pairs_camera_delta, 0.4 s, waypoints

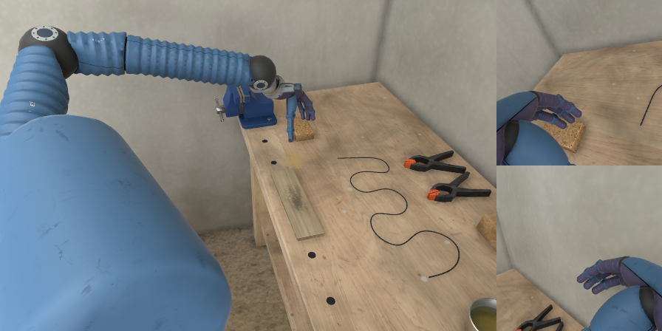R 550 -51 699, -33 10 94, 81 -49 33, 116, tips 15 -27 139, 23 111 142, 6 111 142, -11 112 137. L 158 -115 1080, 31 84 45, -51 55 -66, 116, tips 15 27 139, 23 -111 142, 6 -112 142, -11 -111 138. Camera 704, -4 -78 -63

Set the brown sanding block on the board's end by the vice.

R: position x=+0 y=+0 z=+0 rotation rx=+0.0 ry=+0.0 rz=-0.1 | L: position x=+12 y=-43 z=+65 rotation rx=-1.8 ry=-16.6 rz=-19.4 thumb thumb_x=+0 thumb_y=-1 thumb_z=+1 index index_x=+0 index_y=+0 index_z=+0 middle middle_x=+0 middle_y=+0 middle_z=+0 ring ring_x=+0 ring_y=+0 ring_z=+0
